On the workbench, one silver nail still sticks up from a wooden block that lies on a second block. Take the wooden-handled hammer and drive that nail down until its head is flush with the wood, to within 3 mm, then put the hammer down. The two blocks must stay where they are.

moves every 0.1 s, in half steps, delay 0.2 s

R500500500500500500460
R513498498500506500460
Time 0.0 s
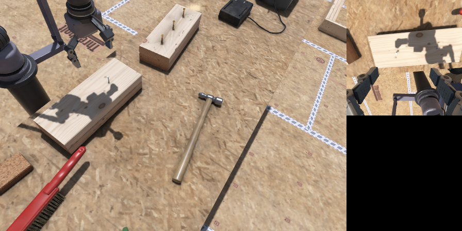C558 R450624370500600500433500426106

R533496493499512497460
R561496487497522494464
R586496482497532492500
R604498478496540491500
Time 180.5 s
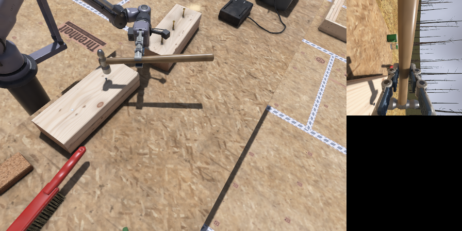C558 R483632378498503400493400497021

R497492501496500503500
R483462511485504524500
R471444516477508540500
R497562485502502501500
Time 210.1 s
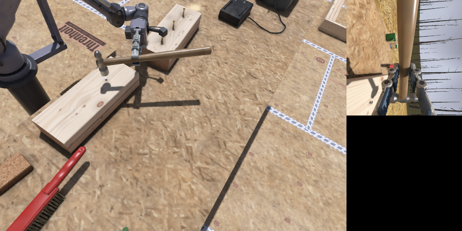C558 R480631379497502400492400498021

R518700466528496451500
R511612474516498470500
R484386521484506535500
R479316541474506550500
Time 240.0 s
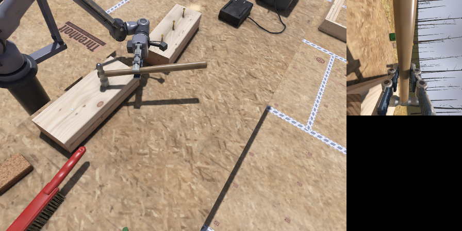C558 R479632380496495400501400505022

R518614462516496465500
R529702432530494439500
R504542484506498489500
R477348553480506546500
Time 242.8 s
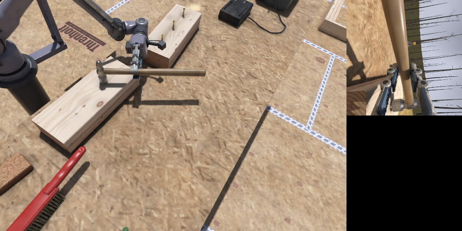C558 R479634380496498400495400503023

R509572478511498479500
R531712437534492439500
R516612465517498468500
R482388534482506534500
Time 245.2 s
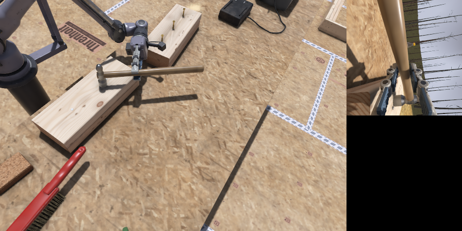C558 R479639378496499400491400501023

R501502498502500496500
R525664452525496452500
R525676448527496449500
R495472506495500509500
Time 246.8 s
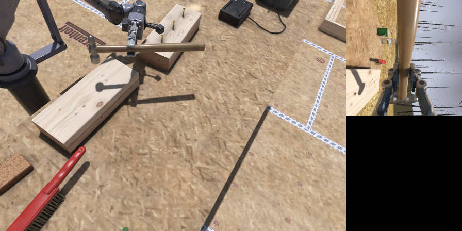C558 R479636380496500400491400500021

R477340549479506545500
R478338551478504543500
R490450515492502511500
R516616465517496464500
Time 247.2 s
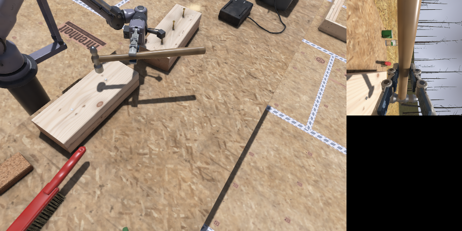C558 R477624383495493400504400507021

R530704439532494440500
R505542487506500489500
R476348546479506545500
R475332552479504545500
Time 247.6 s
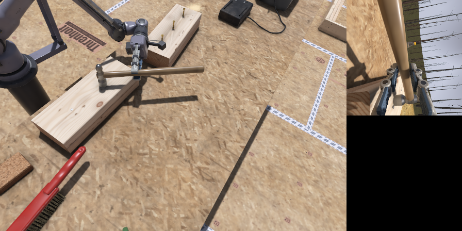C558 R480644377496502400486401499023

R490436519492502516500
R516600470514496469500
R531710437533494438500
R508566480509500482500
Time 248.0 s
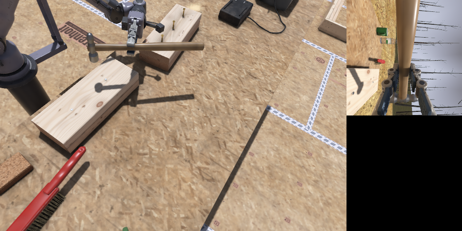C558 R478633381496498400494400502021

R477360544479506543500
R473328556475504548500
R486422522
R514586473513498475500
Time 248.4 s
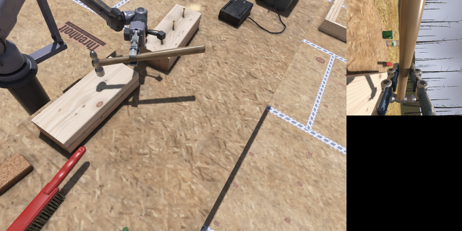C558 R477625383495493400503400507022

R532714435535494437500
R521616457522496457500
R498422508497500505500
R493376526491498518500
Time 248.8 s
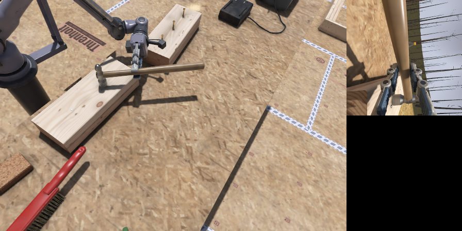C558 R481647375498506400479402494028

R493436512495500509500
hold
hold
R492454523487504525500
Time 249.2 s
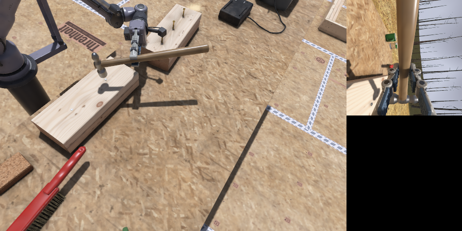C558 R480631378497503400487401498021

R488440539480506537500
R506572510506500497500
R524704472531494449500
R507570486509500482500
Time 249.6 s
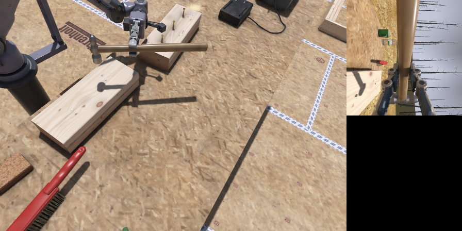C558 R479632382496499400496400501021

R480356526478506543500
R476324533476506546500
hold
R512592481513496475500
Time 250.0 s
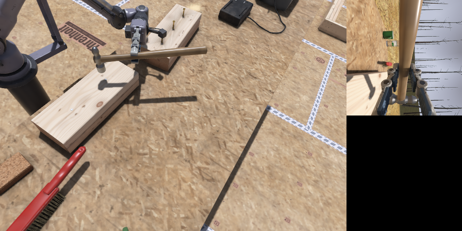C558 R478624384495493400505400506022

R529722459534492439500
R512596481514498473500
R483370525480506537500
R478320534475506548500
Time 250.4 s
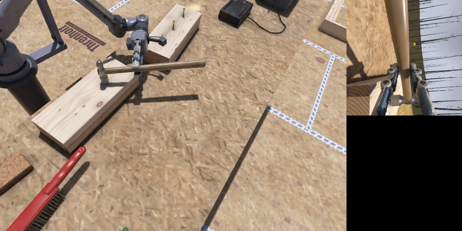C558 R481648379498506400483402495028

R485404515486504527500
R510574485511498479500
R528718460534492439500
R513614480519496469500
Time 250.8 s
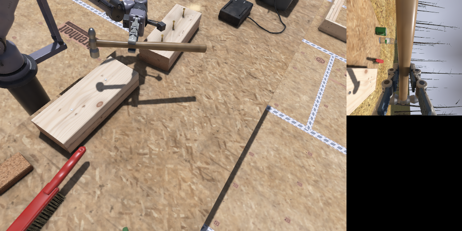C558 R479630383495497400499400503021

R482382522481506535500
R477316535472506549500
R485392519483504527500
R508556489508498484500
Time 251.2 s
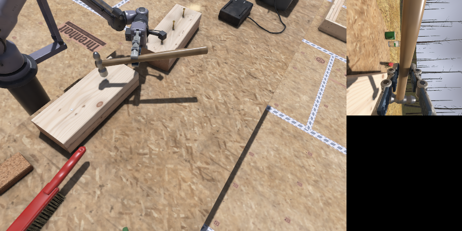C558 R478625383495494400503400506022

R528712460533494441500
R516636474520496463500
R485400519484504530500
R477314535474506550500
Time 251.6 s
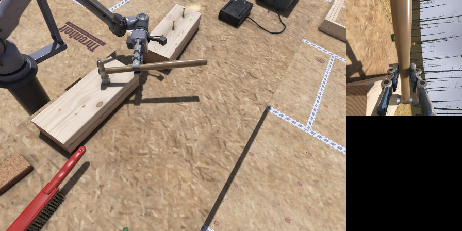C558 R481646379497505400484401495026

R483378520481506531500
R505540491506500489500
R526700464532492444500
R519652472524494458500
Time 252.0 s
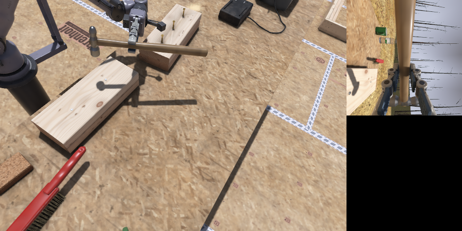C558 R478627383495496400501400504021

R490420515486504522500
R475314534476508546500
R481370524483506532500
R503522495504500493500
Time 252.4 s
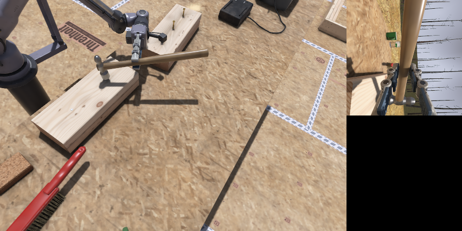C558 R479626383495495400502400505022

R525686466530494448500
R521668468527494453500
R493448510490502515500
R475320534474506545500
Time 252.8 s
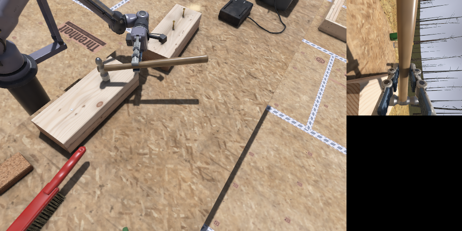C558 R481645379497506400484401495025

R480360526481506533500
R501504498502500496500
R523670469527494453500
R527694462534494443500
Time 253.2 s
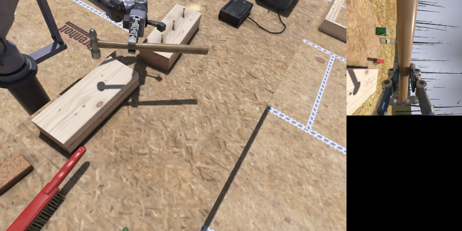C558 R478626383495495400502400505021

R508514489509498482500
R493384512494500511500
R492400511494500511500
R496464503
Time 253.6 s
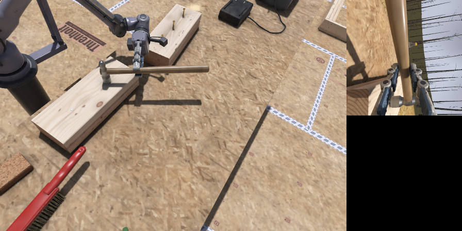C558 R481636379498505400486401496022

hold
R500498500497500501500
hold
hold
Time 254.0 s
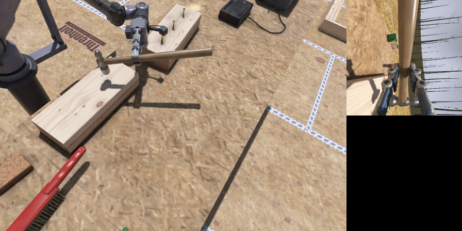C558 R481632380498504400487401496021

R487454511488504527500
R478440516480506542500
R498574490506498497500
R522704462531494449500
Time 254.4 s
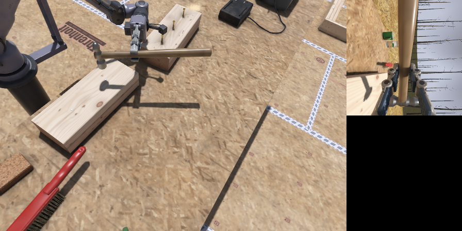C558 R479626381496498400499400502021

R510568485509498482500
R481356528479506541500
R475324539476506546500
hold
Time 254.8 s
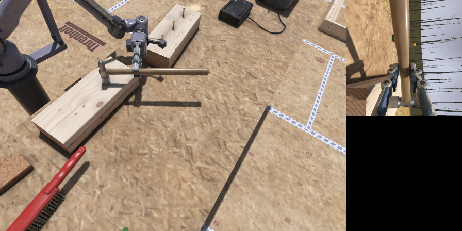C558 R479632380497498400498400502022

R514592482513498475500
R529720457535494437500
R512594481514498473500
R480368526481506540500
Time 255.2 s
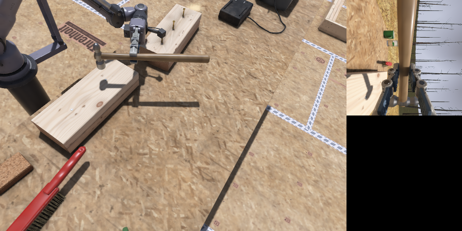C558 R481645378498506400485401495024

R475320539474506550500
R484404521486504527500
R509572487511498479500
R529716459535492437500
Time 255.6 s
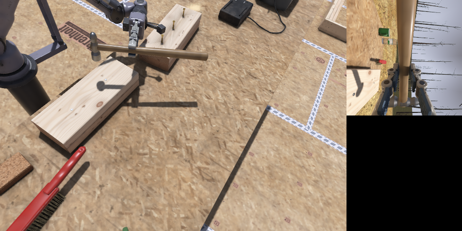C558 R478623383495494400508400506021

R515616476517496468500
R483384523481504535500
R475314539471506550500
R483390523482504529500
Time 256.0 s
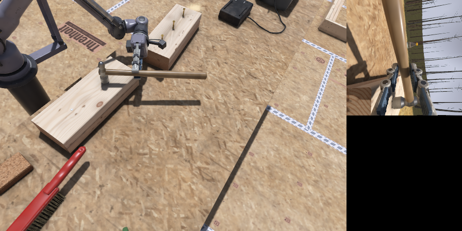C558 R480642379497504400490401496022

R507556490507498486500
R529710461533494441500
R518634474520496461500
R485400519484504530500
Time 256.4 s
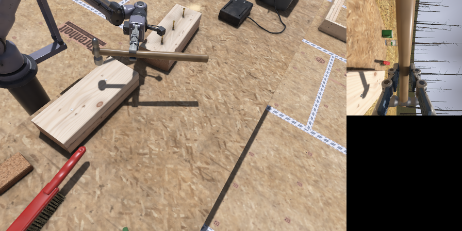C558 R479635381497502400495400498021

R475314539475506548500
R481378524482504529500
R505540491507498488500
R527700462532492442500
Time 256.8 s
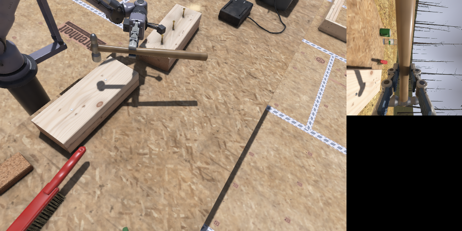C558 R478623383495495400507400505022

R526670464531494446500
R505470498504498493500
R492380519493500512500
R493418512
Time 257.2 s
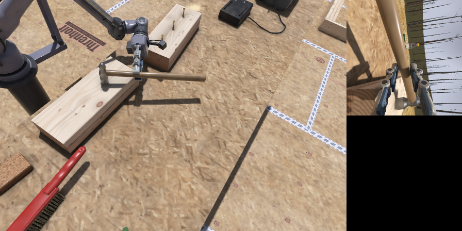C558 R481642378499508400486401493022

R498474504
R500494500
hold
R504498493501500503500
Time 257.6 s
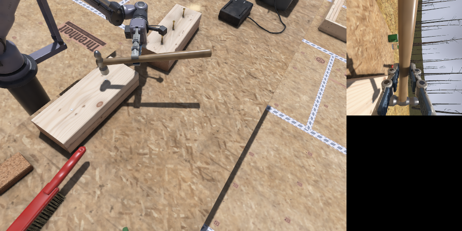C558 R480632380499506400488401494021

R512498481506500505500
R523496465515498506500
R535496451524496506500
R543502439530496507500
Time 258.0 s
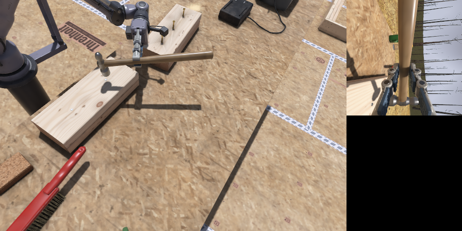C558 R483632376499512401490401488021

R546508434536494510500
R544520433537492511500
R541538438538492509500
R537554447537492508500
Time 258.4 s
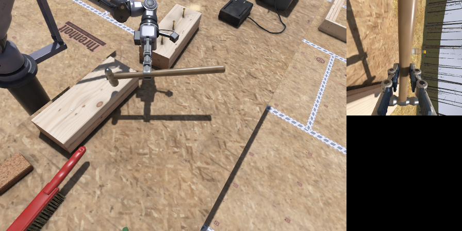C558 R493634362502537407496407463021

R532566456534494509500
R527574462532494508500
R522576466532494508500
R520574470536494510500
